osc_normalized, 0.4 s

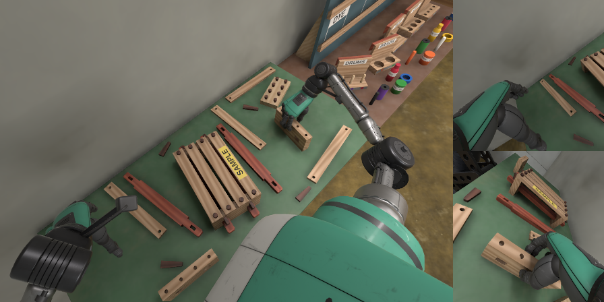R 425 -519 66, 0 -1 -100, 23 97 -1, 24, tips 15 27 124, 24 66 126, 6 66 125, -10 40 65, -21 39 59. L 434 149 323, 0 0 -100, -100 0 0, 96, tips 15 12 123, 21 -106 124, 4 -106 125, -13 -107 122, -28 -104 102. Base. Camera 148 26 828, 41 -32 -85, -68 -73 -6

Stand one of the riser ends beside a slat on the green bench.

[0.018, 0.128, 0.212, -0.013, 0.001, 0.059, 0.83, 0.006, 0.030, -0.012, -0.004, -0.022, -0.006, 0.001, -0.022, -0.007, 0.000, 0.000, -0.015, 0.001, 0.000, -0.018, 0.000, 0.000, 0.000, 0.000, 0.000, 0.000, -1.00, 0.000, 0.000, 0.000, 0.000, 0.000, 0.000, 0.000, 0.000, 0.000, 0.000, 0.000, 0.000, 0.000, 0.000, 0.000, 0.000, 0.000, 0.000]
